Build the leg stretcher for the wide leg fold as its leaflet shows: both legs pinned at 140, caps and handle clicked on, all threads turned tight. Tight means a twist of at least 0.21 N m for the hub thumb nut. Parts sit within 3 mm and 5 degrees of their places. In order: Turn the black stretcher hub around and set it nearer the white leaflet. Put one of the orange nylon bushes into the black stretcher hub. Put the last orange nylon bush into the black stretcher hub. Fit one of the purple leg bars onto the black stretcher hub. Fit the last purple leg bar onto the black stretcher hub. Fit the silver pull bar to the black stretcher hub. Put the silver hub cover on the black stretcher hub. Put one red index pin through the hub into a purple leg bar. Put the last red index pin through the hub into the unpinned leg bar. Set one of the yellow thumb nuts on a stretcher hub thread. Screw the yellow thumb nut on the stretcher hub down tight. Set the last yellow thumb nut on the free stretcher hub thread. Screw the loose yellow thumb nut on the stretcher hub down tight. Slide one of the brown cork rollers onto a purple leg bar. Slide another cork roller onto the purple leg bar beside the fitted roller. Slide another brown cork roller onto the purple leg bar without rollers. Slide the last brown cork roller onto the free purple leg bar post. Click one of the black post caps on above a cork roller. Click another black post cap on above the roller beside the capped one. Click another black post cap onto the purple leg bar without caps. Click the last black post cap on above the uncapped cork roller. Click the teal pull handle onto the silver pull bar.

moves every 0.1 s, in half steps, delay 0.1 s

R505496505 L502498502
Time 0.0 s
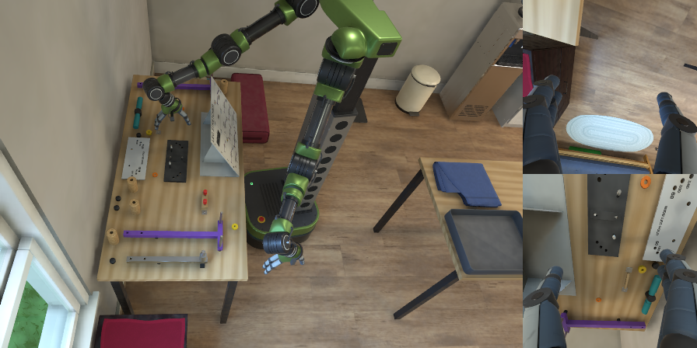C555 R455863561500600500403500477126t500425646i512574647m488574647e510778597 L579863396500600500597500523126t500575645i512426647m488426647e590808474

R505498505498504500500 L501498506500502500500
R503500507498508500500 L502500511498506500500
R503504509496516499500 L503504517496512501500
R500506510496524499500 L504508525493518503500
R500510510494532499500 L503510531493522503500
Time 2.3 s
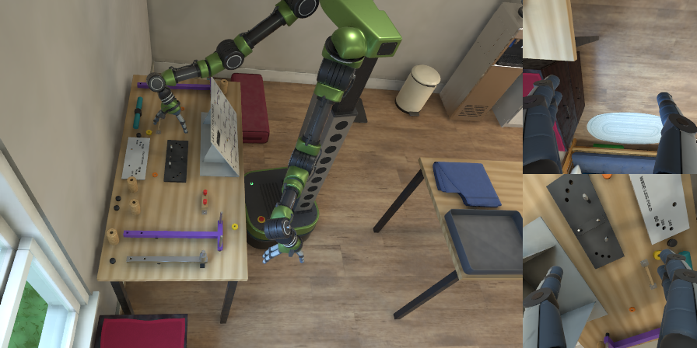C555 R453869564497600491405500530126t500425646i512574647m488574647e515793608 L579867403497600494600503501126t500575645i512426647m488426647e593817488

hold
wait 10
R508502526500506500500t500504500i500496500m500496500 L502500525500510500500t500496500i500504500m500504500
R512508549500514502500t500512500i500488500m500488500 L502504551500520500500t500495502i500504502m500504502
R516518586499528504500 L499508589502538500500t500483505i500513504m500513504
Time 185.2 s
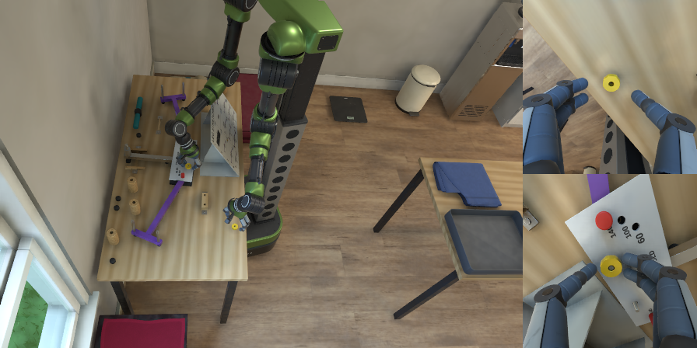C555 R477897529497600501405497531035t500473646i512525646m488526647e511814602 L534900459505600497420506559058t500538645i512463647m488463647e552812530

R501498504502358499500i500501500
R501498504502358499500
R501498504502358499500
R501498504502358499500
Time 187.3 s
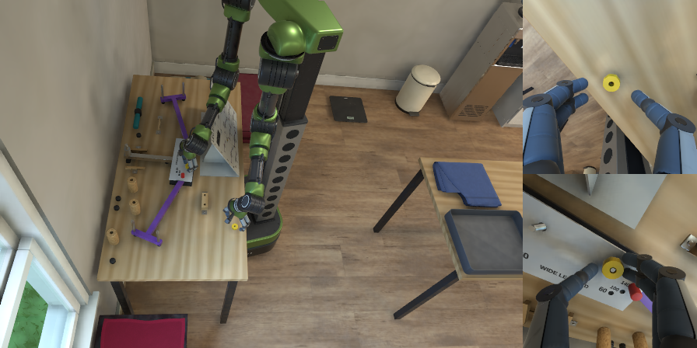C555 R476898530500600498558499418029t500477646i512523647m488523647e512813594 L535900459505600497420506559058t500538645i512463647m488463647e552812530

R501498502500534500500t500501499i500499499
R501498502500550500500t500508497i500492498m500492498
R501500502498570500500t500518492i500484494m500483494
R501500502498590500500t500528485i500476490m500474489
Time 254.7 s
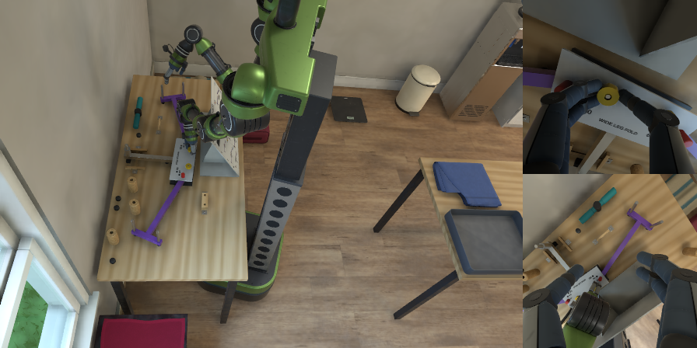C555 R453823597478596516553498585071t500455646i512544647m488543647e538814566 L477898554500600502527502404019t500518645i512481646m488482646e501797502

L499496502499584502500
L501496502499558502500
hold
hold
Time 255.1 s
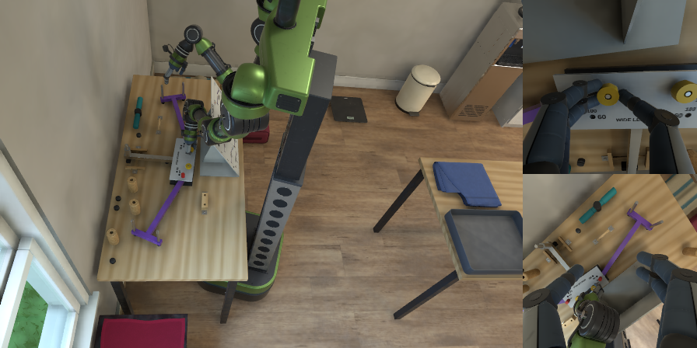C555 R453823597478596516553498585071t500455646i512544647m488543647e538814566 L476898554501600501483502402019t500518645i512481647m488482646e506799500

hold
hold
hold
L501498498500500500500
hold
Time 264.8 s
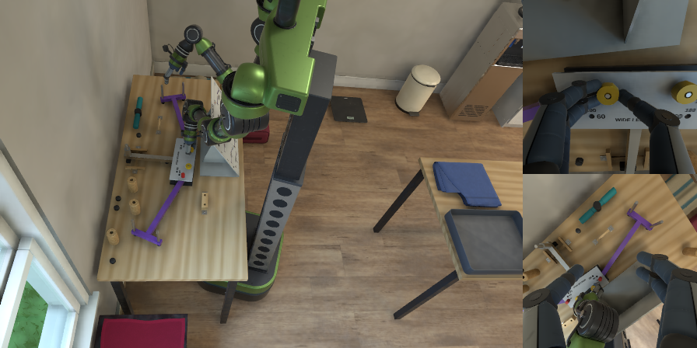C555 R453823597478596516553498585071t500455646i512544647m488543647e538814566 L476899554501600502487502401019t500518644i512481646m488482646e506799500

L502496501501488502500t500502500i500498500m500498500
L502494501501480502500t500502500i500497500m500497500
L502494501500466500500t500503500i500496500m500495500
L502494499500448500500t500505500i500496500m500494500
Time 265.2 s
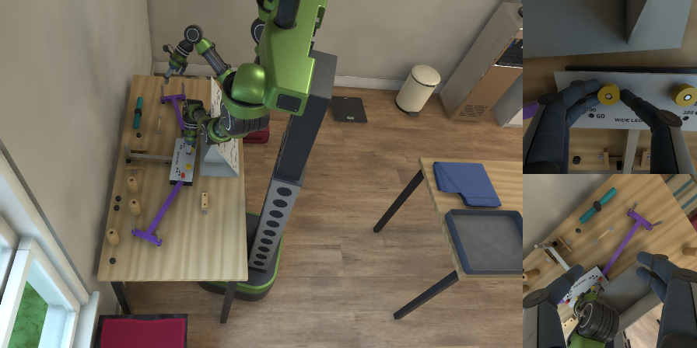C555 R453823597478596516553498585071t500455646i512544647m488543647e538814566 L476898554500600502492502400025t500522645i512478647m488480646e505799501

L502494499500426500500t500505500m500496500
L503496497498406501500t500504501
L503498497500384500500t500502501m500499500
L503498497500364500500
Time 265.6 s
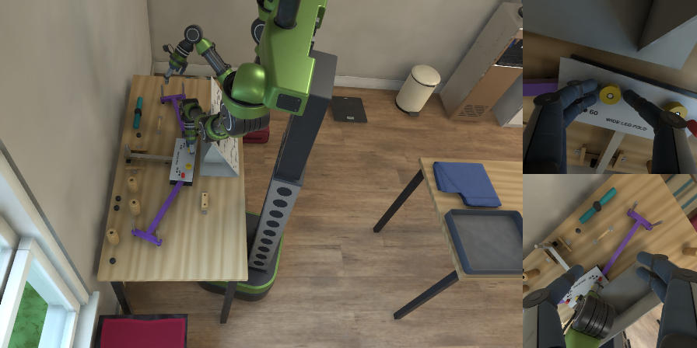C555 R453823597478596516553498585071t500455646i512544647m488543647e538814566 L477898554499600502526502404035t500527645i512475647m488475646e502797502

L503498497500352500500t500499500
L503498497499346498500
L503498497499346498500
L503498497499344498500
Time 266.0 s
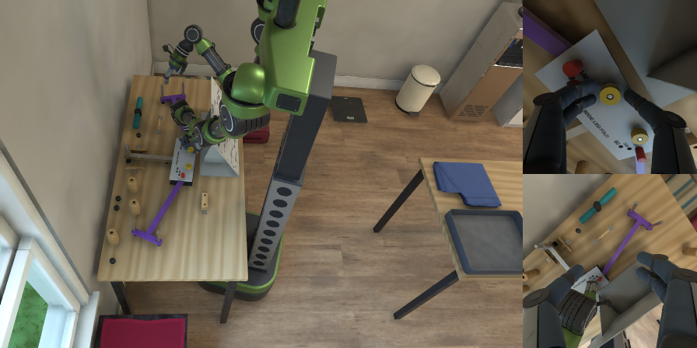C555 R453823597478596516553498585071t500455646i512544647m488543647e538814566 L477898555497600501586503449036t500527646i512474647m488474646e500800497

L504498499499344498500
L503498497501344498500
L504498499502344499500
L501498498502344499500
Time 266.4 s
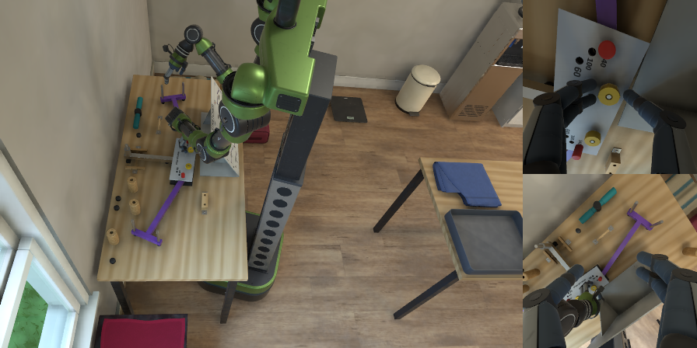C555 R453823597478596516553498585071t500455646i512544647m488543647e538814566 L477898555498600498595502530035t500527645i512474647m488474646e504807484

L502498499502344499500
L502498499502348499500
L502500499502360501500
L501500502502378501500
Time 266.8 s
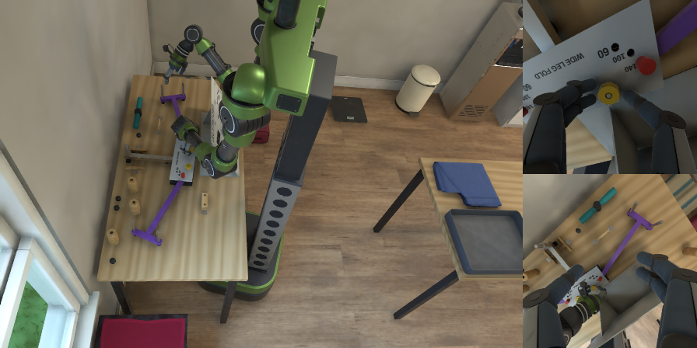C555 R453823597478596516553498585071t500455646i512544647m488543647e538814566 L477898554500600497540503592035t500527645i512474647m488474646e513812471

L501502502502406501500
L501502504502434501500
L502500501502462501500
hold
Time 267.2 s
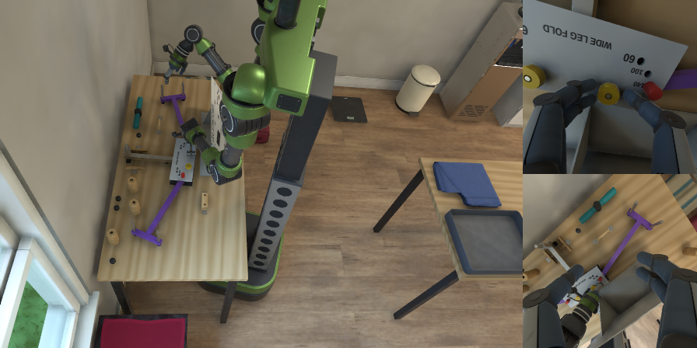C555 R453823597478596516553498585071t500455646i512544647m488543647e538814566 L476898555501600498483502599035t500527645i512474647m488474646e517813467

Lt500501500
L501500498
hold
Lt500499500i500501500
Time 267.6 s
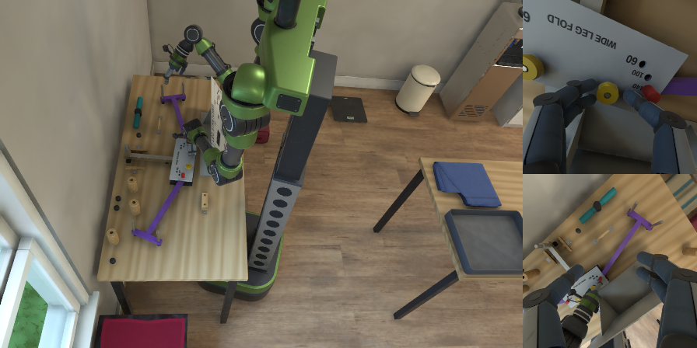C555 R453823597478596516553498585071t500455646i512544647m488543647e538814566 L477898555501600499475502597036t500527645i512474647m488474646e517813466

Lt500491500i500505500m500508500
L501500498500502500500t500490500m500510500
L501500498500508500500t500495500i500505500m500504500
L501500498500514500500t500498500i500501500
L501500498500524500500t500491496i500508497m500507497
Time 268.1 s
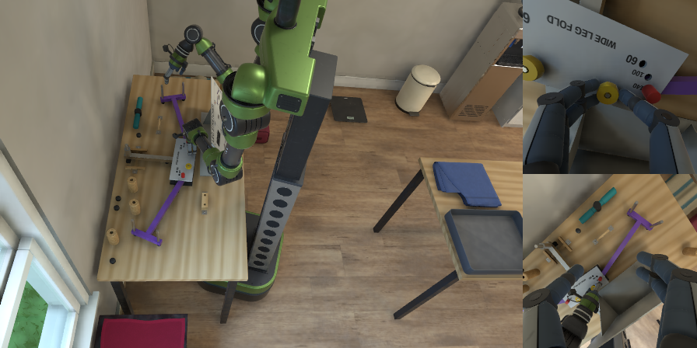C555 R453823597478596516553498585071t500455646i512544647m488543647e538814566 L477898555501600499477502597024t500520645i512478647m488480647e517813466

L501500498500536500500t500478490i500517494m500517494
L501500498500546500500t500469482i500526489m500526489
L501498498500550500500
L501498498500552500500
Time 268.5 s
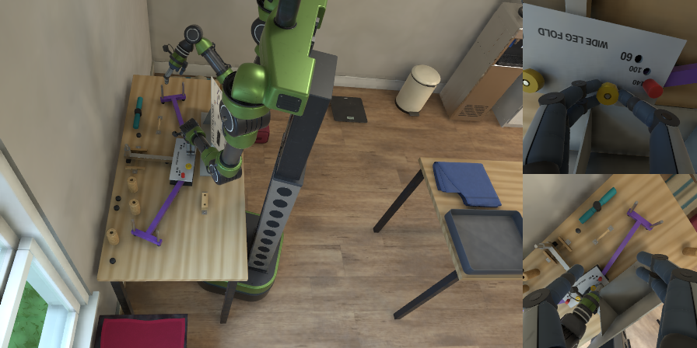C555 R453823597478596516553498585071t500455646i512544647m488543647e538814566 L477899555501600498496502600019t500517644i512481646m488482646e516813467

L501496498502554499500t500471484
L501496498502554499500
L501496498502554499500
L501498498500554500500
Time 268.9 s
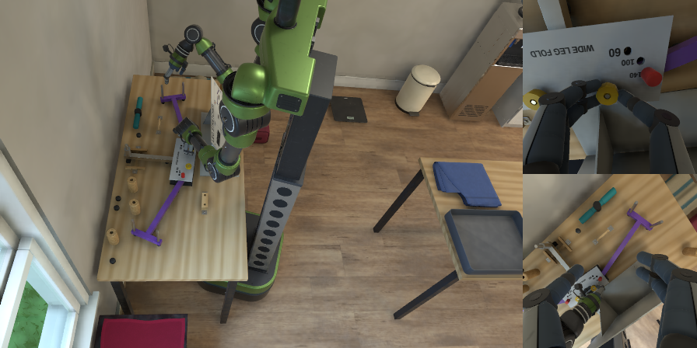C555 R453823597478596516553498585071t500455646i512544647m488543647e538814566 L477899555500600498525502597019t500517644i512481646m488482646e514813469

L501496498500554500500
L501496498500554500500
L501496498502554499500
L499496498502554499500
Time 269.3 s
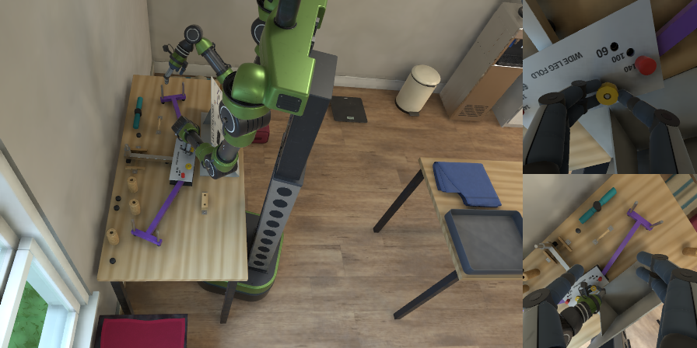C555 R453823597478596516553498585071t500455646i512544647m488543647e538814566 L477899555500600498552502586019t500517644i512481646m488482646e512812472

L499496498502554499500
L499496498500554500500
L499496498500552500500
L499496498500552500500
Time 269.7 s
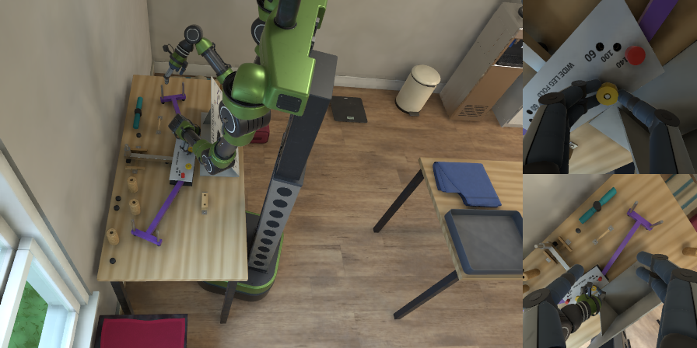C555 R453823597478596516553498585071t500455646i512544647m488543647e538814566 L477899554499600498574502567019t500517644i512481646m488482646e509810476

L499496498500552500500
L499496498500554500500
L499496498502554499500
L500496500502548499500
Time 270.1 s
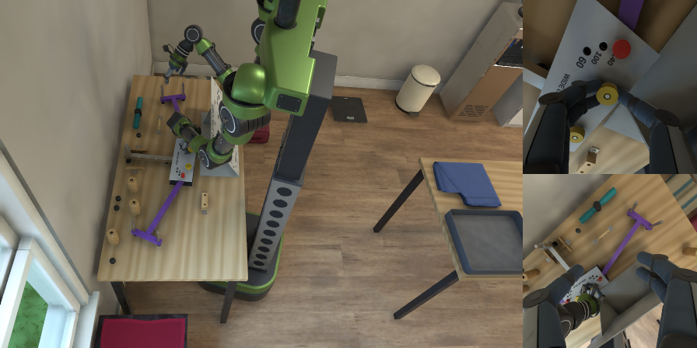C555 R453823597478596516553498585071t500455646i512544647m488543647e538814566 L477899554499600499590502543019t500517644i512481646m488482646e506808480

L500496500500536500500
L500496500500528500500
L501498498500494500500
hold
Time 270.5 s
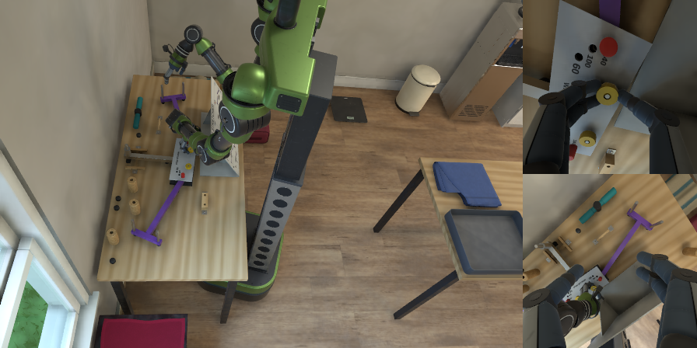C555 R453823597478596516553498585071t500455646i512544647m488543647e538814566 L477899554499600499597502525019t500517644i512480646m488482646e504807484

hold
hold
hold
L499496498500516500500
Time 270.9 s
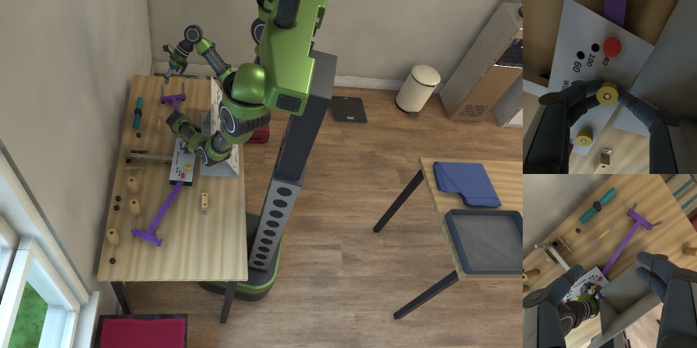C555 R453823597478596516553498585071t500455646i512544647m488543647e538814566 L477899554499600499595502532019t500517644i512481646m488482646e504807483

L499496498500532500500
L499494498500544500500
L499496498502550499500
L499496498502550499500
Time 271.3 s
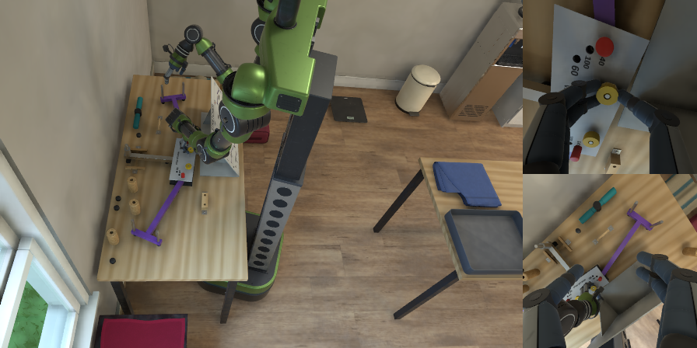C555 R453823597478596516553498585071t500455646i512544647m488543647e538814566 L477899554498600499599502517019t500517644i512480646m488482646e503806485

L499496498502552499500
L499494498500552500500t500471485i500525489
L500494500500550500500
L500496500500542500500
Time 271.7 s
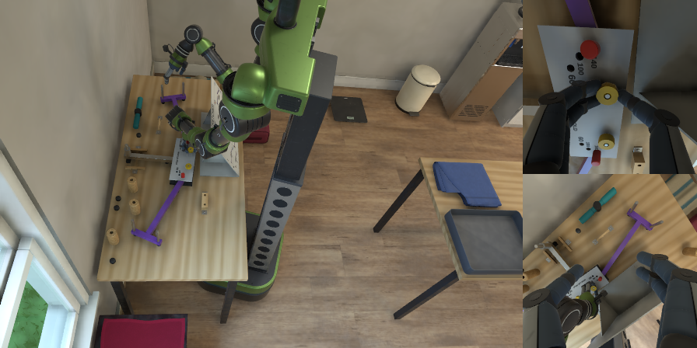C555 R453823597478596516553498585071t500455646i512544647m488543647e538814566 L477899554498600500599502489019t500517644i512481646m488482646e501804489

L500496500500532500500
L500494500500526500500
L500496500500522500500
L500496500500520500500
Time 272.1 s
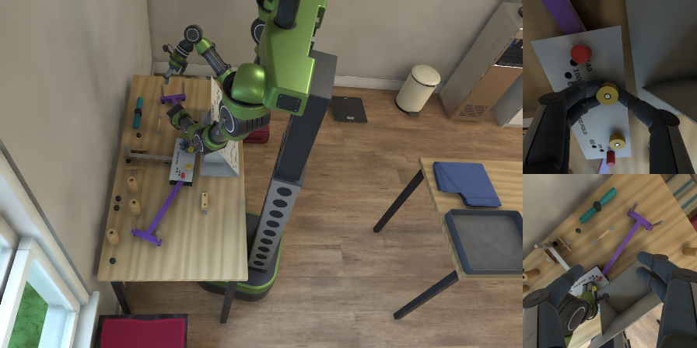C555 R453823597478596516553498585071t500455646i512544647m488543647e538814566 L477899554498600500596502472019t500517644i512480646m488482646e500802492

L500496500500518500500
hold
L501498498500496500500
hold
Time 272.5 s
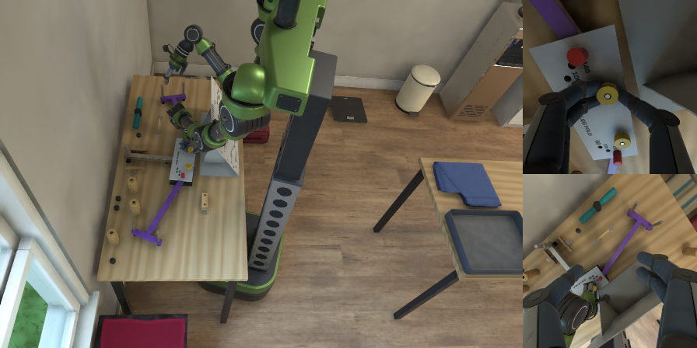C555 R453823597478596516553498585071t500455646i512544647m488543647e538814566 L477899554498600500594502465019t500517644i512481646m488482646e500801494

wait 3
Lt500482492i500516494m500515494
L501496498t500497499i500503499m500503499
Lt500501500i500499500m500499500
L501494498t500502500i500498500m500498500
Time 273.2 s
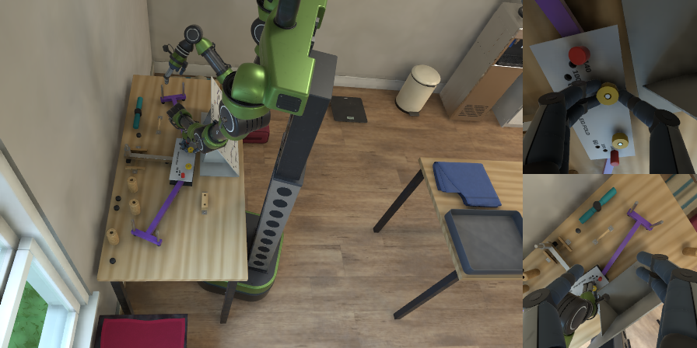C555 R453823597478596516553498585071t500455646i512544647m488543647e538814566 L477899554498600500595502469021t500519644i512480646m488481646e500801493

L501488498t500503500i500497500m500497500
L501478498t500506500i500494500m500494500
L499460496t500516500i500486500m500484500
L491448490500494500500t500522501i500480501m500478501
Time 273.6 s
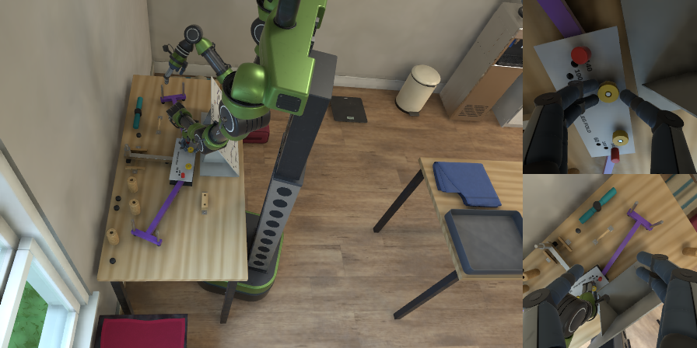C555 R453823597478596516553498585071t500455646i512544647m488543647e538814566 L477897554498600500595502468031t500524644i512475646m488477646e500802493

L464444471500480500500t500518501i500484500
L434448450500462500500i500490500
L403460430500446500500
L381470418501434502500t500502500
